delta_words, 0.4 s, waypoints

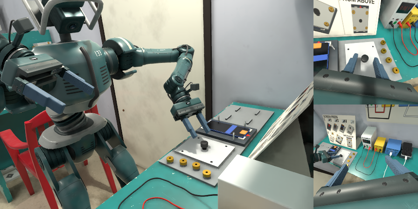R -184 122 421, 79 59 -15, -16 -4 -99, 110. L 115 361 655, 35 65 -67, -89 0 -46, 46. Base. Camera 1234, -4 35 94, 99 10 0

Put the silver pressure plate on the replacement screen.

R right 0 L right 9 down 37 near 18 tipaway 0 B500500500
